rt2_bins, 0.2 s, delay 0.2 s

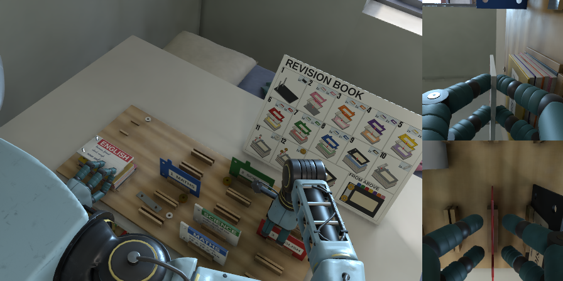R 417 -379 78, 0 0 -100, 100 -8 0, 17, tips 19 -16 131, 19 17 131, -19 17 131, -19 -16 131. L 349 62 70, 99 -5 -9, -9 1 -100, 0, tips 18 8 130, 19 -6 130, -19 -7 130, -19 8 131. Base. Camera -67 -373 897, 60 24 -77, 47 -88 9

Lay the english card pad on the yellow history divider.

0 128 128 128 128 128 128 236 128 130 128 128 126 128 128 126 128 128 130 128 128 127 131 128 128 128 255 128 141 135 128 108 142 128 107 144 128 148 142 128 128 128
